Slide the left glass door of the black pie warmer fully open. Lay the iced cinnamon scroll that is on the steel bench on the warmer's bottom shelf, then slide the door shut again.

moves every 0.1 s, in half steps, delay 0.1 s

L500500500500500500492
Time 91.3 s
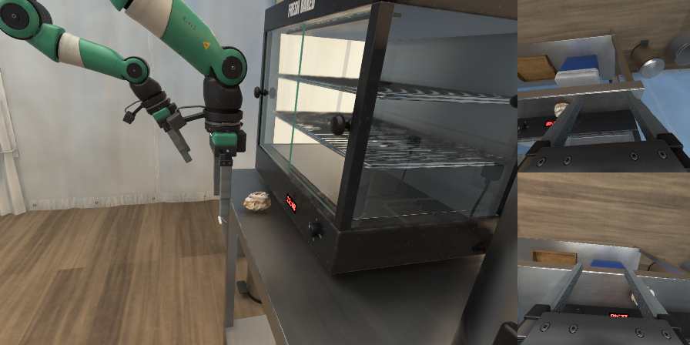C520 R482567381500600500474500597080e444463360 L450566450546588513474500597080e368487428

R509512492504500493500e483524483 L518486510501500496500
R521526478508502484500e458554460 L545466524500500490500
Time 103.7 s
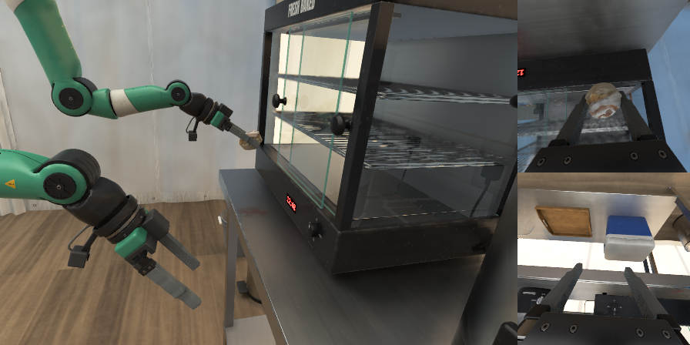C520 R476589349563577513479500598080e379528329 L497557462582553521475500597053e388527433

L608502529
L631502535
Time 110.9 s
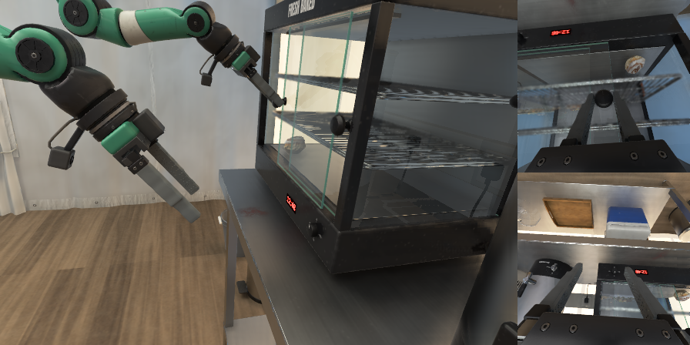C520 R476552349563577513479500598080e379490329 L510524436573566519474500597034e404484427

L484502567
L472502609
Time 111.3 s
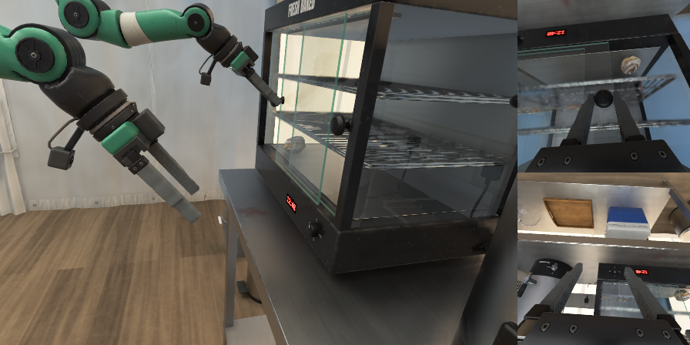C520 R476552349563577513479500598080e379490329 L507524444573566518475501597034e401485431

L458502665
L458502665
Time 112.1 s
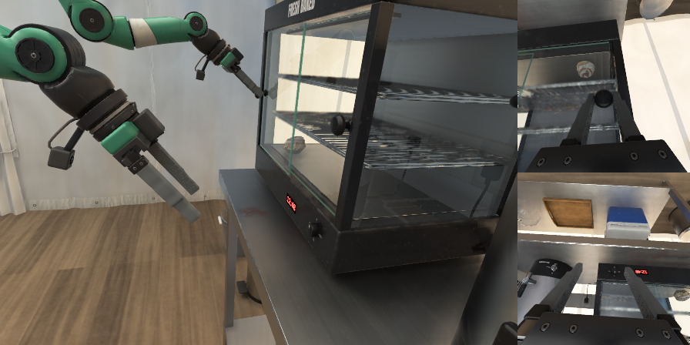C520 R476552349563577513479500598080e379490329 L498524480573566518475502597034e398485443

hold
hold
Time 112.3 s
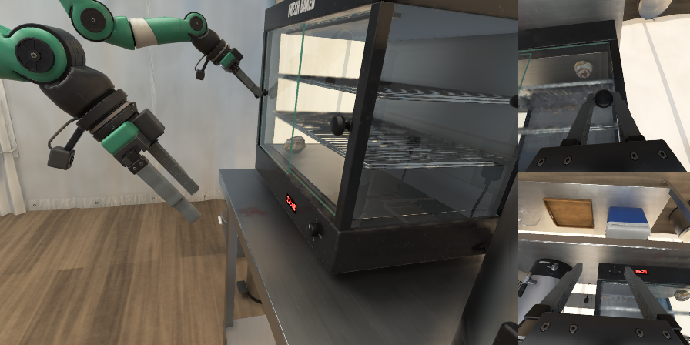C520 R476552349563577513479500598080e379490329 L498524480573566518475502597034e398485443

L498502512504498501516
hold
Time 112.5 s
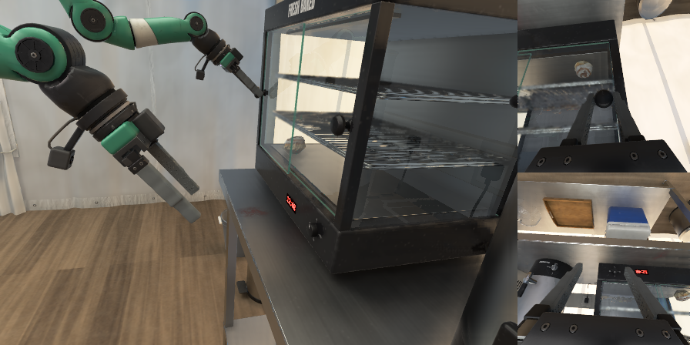C520 R476552349563577513479500598080e379490329 L498524481573566518475501597037e398485443

L500502510
hold
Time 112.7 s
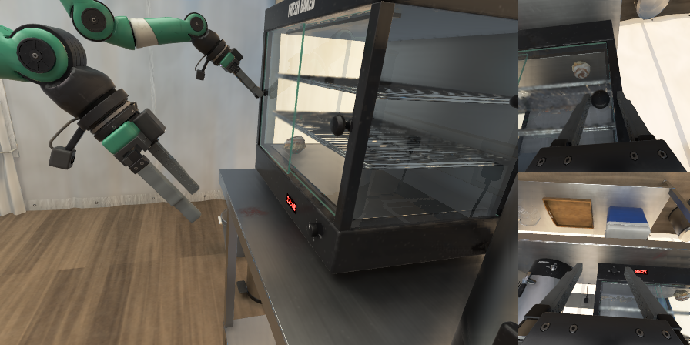C520 R476552350563577513479500598080e379490329 L497524482573566519475500597050e398485443

L497500497500498500530
L478502489501498498500
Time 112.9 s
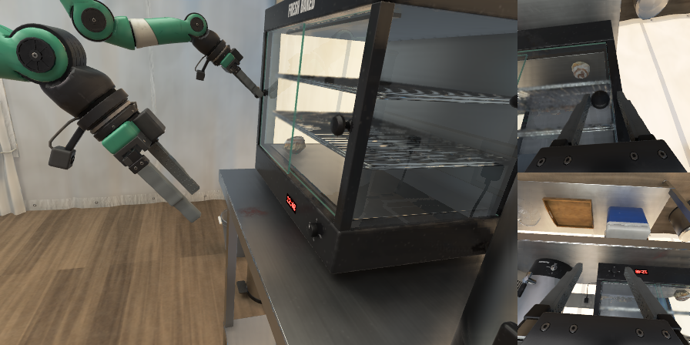C520 R476552350563577513479500598080e379490329 L497524482573566519474500597064e398485443

L452504479500500497500
L420514468501500496500
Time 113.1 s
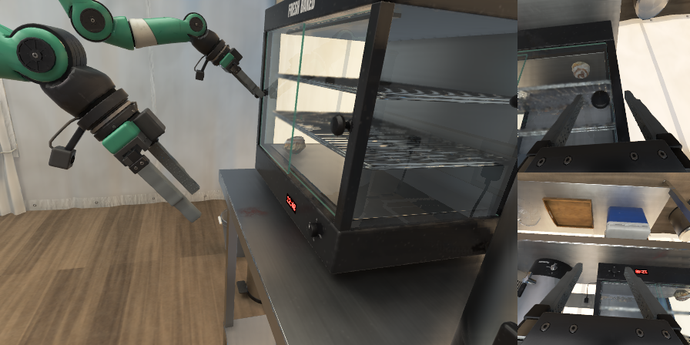C520 R476552349563577513479500598080e379490329 L495524481573565520474500597080e396486442

L400522464501500493500
L397526467502500491500
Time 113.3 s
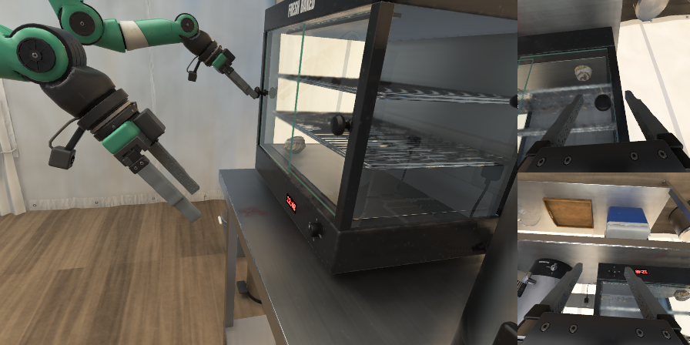C520 R476552349563577513479500598080e379490329 L488526478574564520474500597080e389489439

L406526472
L437516482
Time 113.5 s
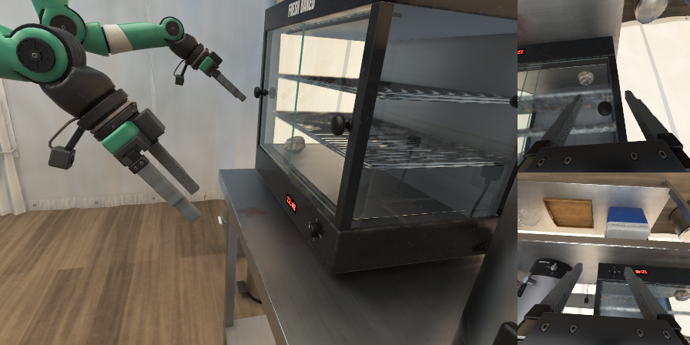C520 R476552349563577513479500598080e379490329 L481528476575562520474500597080e381491435

L464510491
hold
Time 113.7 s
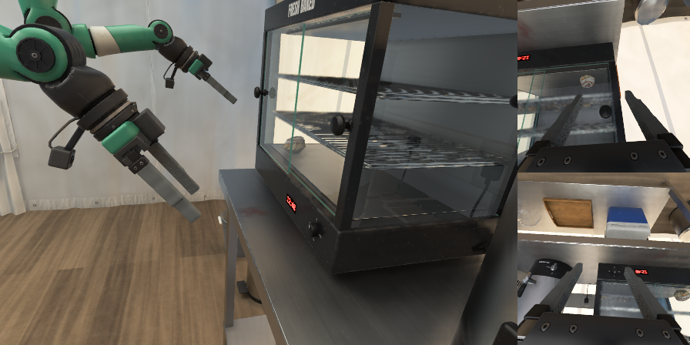C520 R476552349563577513479500598080e379490329 L477529475576562520474500597080e377492433

L496502499
hold
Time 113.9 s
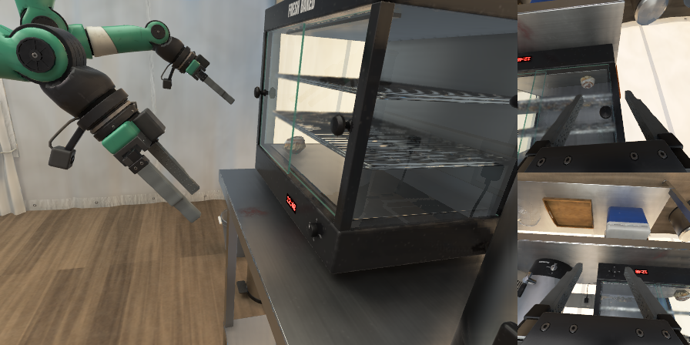C520 R476552349563577513479500598080e379490329 L476529475576562520474500597080e376492432

hold
hold
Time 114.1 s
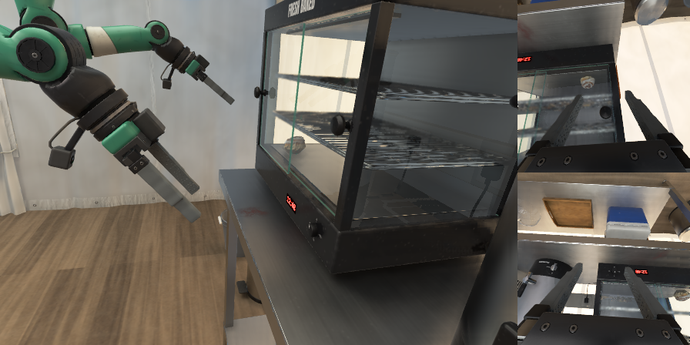C520 R476552349563577513479500598080e379490329 L476529475576562520474500597080e376492432

hold
hold
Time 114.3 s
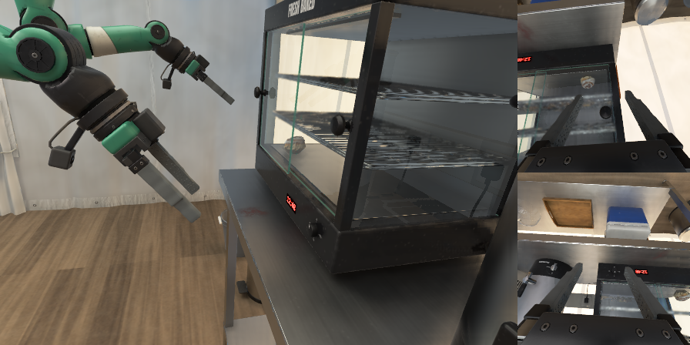C520 R476552349563577513479500598080e379490329 L476529475576562520474500597080e376492432

hold
hold
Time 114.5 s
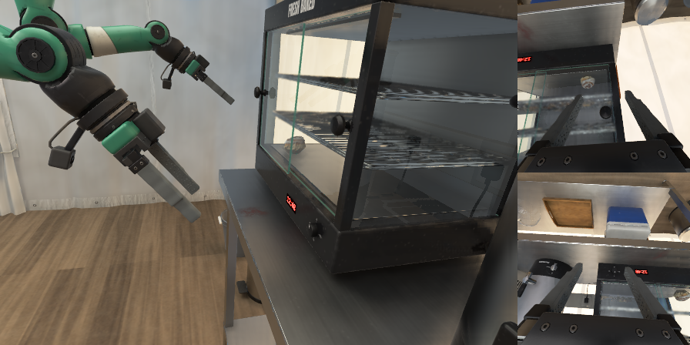C520 R476552349563577513479500598080e379490329 L476529475576562520474500597080e376492432

hold
hold
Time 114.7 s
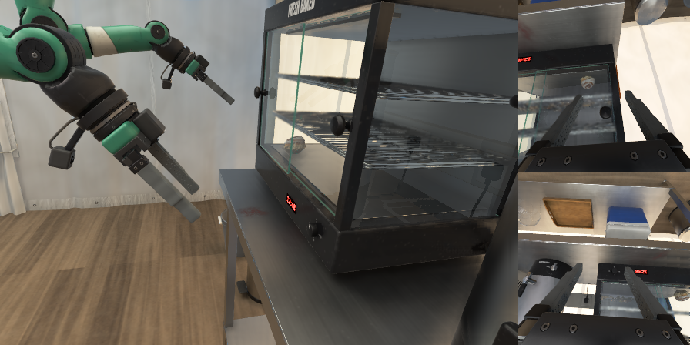C520 R476552349563577513479500598080e379490329 L476529475576562520474500597080e376492432

done
